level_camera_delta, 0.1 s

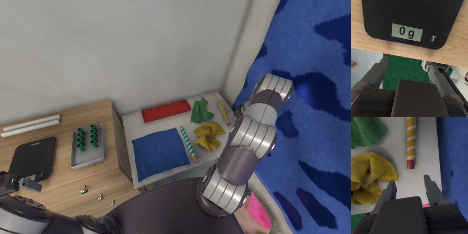R 371 717 533, -6 97 21, 94 -1 33, 64. L -576 613 113, 0 100 0, 94 0 34, 94. Base. Head -20 52. Camera 828, 0 79 61, 100 0 0

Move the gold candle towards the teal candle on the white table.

R495510545507508502498 L500500500 B500500500
